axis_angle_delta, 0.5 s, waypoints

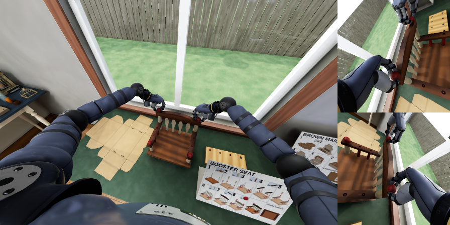R 604 -56 296, 0 0 -100, 49 87 0, 21, tips 16 28 124, 23 64 124, 6 65 124, -10 40 60, -21 39 55. L 617 217 294, 0 0 -100, -63 77 0, 21, tips 15 -30 123, 23 -66 124, 6 -67 124, -10 -40 61, -21 -40 55. Base. Head 14 49. Camera 124 19 876, 63 16 -76, 25 -97 0

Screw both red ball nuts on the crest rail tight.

right position: 0.1 0.1 0.0; rotation: 0.00 0.01 -1.00 11.4; gripper: 0.6; thumb: 0.3 3.3 -1.4; index: -0.2 -1.4 -0.5; middle: 0.0 -1.3 -0.6; ring: 0.0 0.1 -0.3; little: 0.0 0.1 -0.3
left position: 0.2 -0.1 0.0; rotation: -0.01 -0.01 -1.00 11.2; gripper: 0.6; thumb: 0.5 -3.4 -1.6; index: -0.2 1.6 -0.5; middle: 0.0 1.7 -0.7; ring: 0.0 -0.1 -0.4; little: 0.0 -0.1 -0.3
base: 0.0 0.0 0.0
head: 0.1 0.0
